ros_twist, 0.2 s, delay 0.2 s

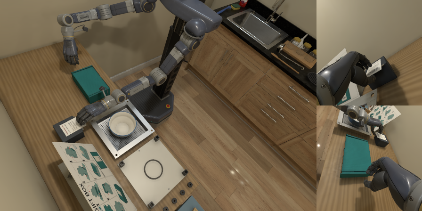R 629 -189 912, -11 1 -99, 50 86 -4, 20, tips 15 29 124, 21 64 125, 4 65 125, -12 65 122, -27 67 109. L 799 180 868, 70 0 -71, -71 -1 -70, 30, tips 15 -25 125, 21 -70 125, 4 -70 125, -13 -71 122, -27 -74 109. Base. Camera 942 696 1814, -49 -30 -82, -74 64 21

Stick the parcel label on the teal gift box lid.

right_twist: {linear: {x: 0.000, y: 0.000, z: 0.000}, angular: {x: 0.00, y: 0.00, z: 0.00}}
right_gripper: {position: 0.020}
right_thumb: {thumb_x: 0.000, thumb_y: 0.000, thumb_z: 0.000}
right_index: {index_x: 0.000, index_y: 0.000, index_z: 0.000}
right_middle: {middle_x: 0.000, middle_y: 0.000, middle_z: 0.000}
right_ring: {ring_x: 0.000, ring_y: 0.000, ring_z: 0.000}
right_little: {little_x: 0.000, little_y: 0.000, little_z: 0.000}
left_twist: {linear: {x: 0.003, y: -0.002, z: -0.001}, angular: {x: 0.00, y: 0.00, z: 0.00}}
left_gripper: {position: 0.015}
left_thumb: {thumb_x: 0.000, thumb_y: -0.016, thumb_z: 0.000}
left_index: {index_x: 0.000, index_y: 0.016, index_z: 0.000}
left_middle: {middle_x: 0.000, middle_y: 0.016, middle_z: 0.000}
left_ring: {ring_x: 0.000, ring_y: 0.019, ring_z: 0.000}
left_little: {little_x: 0.000, little_y: 0.018, little_z: 0.000}
cmd_vel: {linear: {x: 0.000, y: 0.000}, angular: {z: 0.00}}
